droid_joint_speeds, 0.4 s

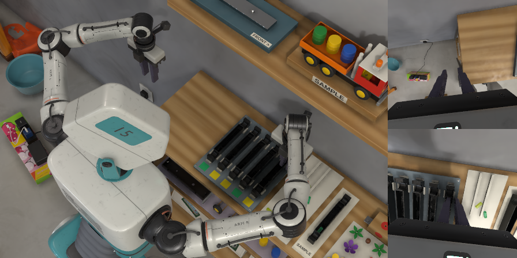R joints 101 41 -102 81 99 -86 37, 539 -254 38, 0 0 -100, 3 -100 0, 13. L joints 100 56 -82 104 100 -105 -129, 438 281 132, 0 0 -100, 3 -100 0, 35. Torso joints 248. Base. Camera -254 -656 1734, 35 37 -86, 70 -71 -2

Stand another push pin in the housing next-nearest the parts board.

[0.17, 0.27, 0.09, 0.37, 0.04, -0.20, 0.11, 0.89, 0.00, 0.00, 0.00, 0.00, 0.00, 0.00, 0.00, 0.73, 0.000, 0.000, 0.000, 0.000]
